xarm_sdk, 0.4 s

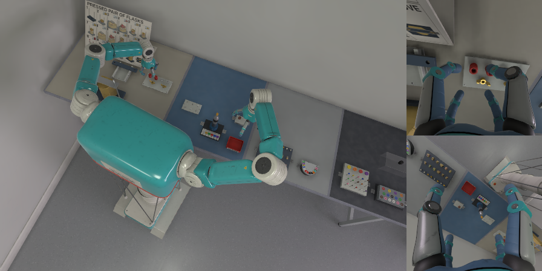R 338 -363 1281, 0 0 -100, 0 100 0, 126, tips 0 -73 123, 72 0 123, 0 72 123, -72 0 123. L 535 305 925, -1 -1 -100, 88 -48 0, 62, tips 0 38 123, 38 0 123, 0 -38 123, -38 0 123. Base. Camera -293 -350 2419, 38 10 -92, 47 -88 10
right.set_servo_cartesian([337.7, -363.4, 1281.4, 180.0, -0.1, 180.0])
right.set_gripper_position(850)
right.move_thumb(0.0, -72.6, 123.2)
right.move_index(72.4, 0.0, 123.3)
right.move_middle(0.0, 72.4, 123.3)
right.move_ring(-72.4, 0.0, 123.3)
left.set_servo_cartesian([535.0, 305.1, 925.0, -179.7, 0.5, 61.4])
left.set_gripper_position(417)
left.move_thumb(0.0, 37.5, 123.0)
left.move_index(38.1, 0.0, 123.1)
left.move_middle(0.0, -37.8, 123.3)
left.move_ring(-37.8, 0.0, 123.4)
base.move(0.0, 0.0, 0.0)

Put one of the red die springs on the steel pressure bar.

right.set_servo_cartesian([337.9, -363.3, 1281.4, 180.0, 0.0, 180.0])
right.move_index(72.3, 0.0, 123.3)
right.move_ring(-72.3, 0.0, 123.3)
left.set_servo_cartesian([538.4, 307.6, 892.3, -179.7, 0.6, 53.5])
left.set_gripper_position(241)
left.move_thumb(0.0, 25.8, 122.5)
left.move_index(24.8, 0.0, 122.1)
left.move_middle(0.0, -23.6, 122.3)
left.move_ring(-23.6, 0.0, 122.4)
